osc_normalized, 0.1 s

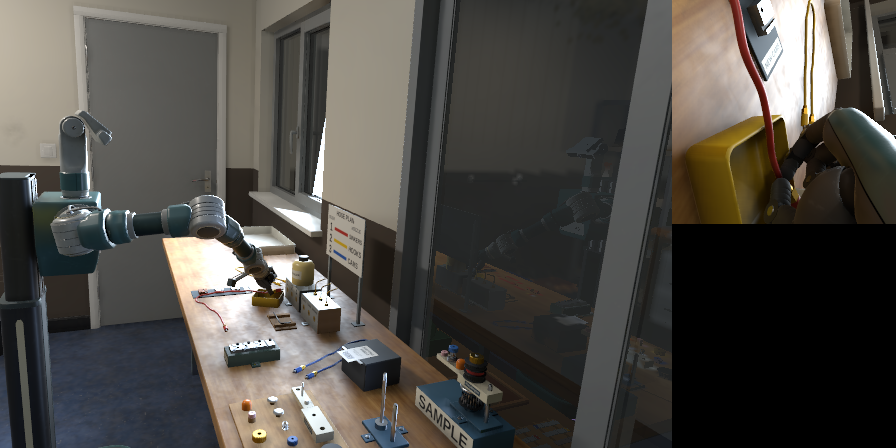R 666 52 33, 58 4 -81, 0 100 5, 0, tips 21 39 106, 19 55 109, 6 45 64, -10 43 57, -22 41 52. Base. Camera 191 -1568 653, 40 90 -20, 92 -39 5

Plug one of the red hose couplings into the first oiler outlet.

[0.000, 0.000, 0.000, 0.000, 0.000, 0.000, 1.00, 0.000, 0.000, 0.000, 0.000, 0.000, 0.000, 0.000, -0.006, 0.004, 0.000, 0.000, 0.000, 0.000, 0.000, 0.000, 0.000, 0.000, 0.000]
